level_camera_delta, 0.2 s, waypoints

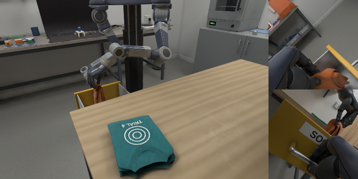R -256 573 952, 31 78 -54, 38 -62 -69, 1, tips 15 40 124, 22 55 125, 4 56 125, -12 59 121, -27 57 108. L -238 429 819, -13 99 -5, 93 14 34, 4, tips 14 -32 126, 22 -51 126, 4 -51 127, -13 -48 122, -28 -49 110. Base. Camera 1255, -1 49 87, 100 2 0

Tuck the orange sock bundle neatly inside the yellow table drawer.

R501498500500500499499t504518493i500495498m500498499r500496498l500499500 L523506512500500500496t503474491i497511496m500508496r500500499l500500500 B500500500
